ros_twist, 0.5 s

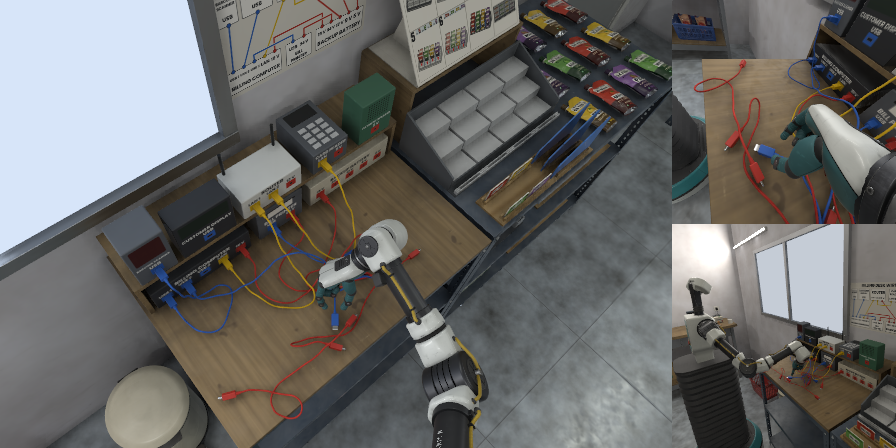R 444 -406 877, -28 25 -93, 68 73 -1, 16, tips 15 25 125, 15 69 125, 7 43 74, -10 40 66, -21 39 60. Base. Camera 162 -90 1967, 35 -37 -86, -67 -74 5

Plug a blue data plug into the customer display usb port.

twist: {linear: {x: -0.021, y: 0.014, z: -0.050}, angular: {x: 0.01, y: -0.01, z: 0.07}}
gripper: {position: 0.016}
thumb: {thumb_x: 0.000, thumb_y: 0.000, thumb_z: 0.000}
index: {index_x: 0.000, index_y: 0.000, index_z: 0.000}
middle: {middle_x: 0.000, middle_y: 0.000, middle_z: 0.000}
ring: {ring_x: 0.000, ring_y: 0.000, ring_z: 0.000}
little: {little_x: 0.000, little_y: 0.000, little_z: 0.000}
cmd_vel: {linear: {x: 0.000, y: 0.000}, angular: {z: 0.000}}
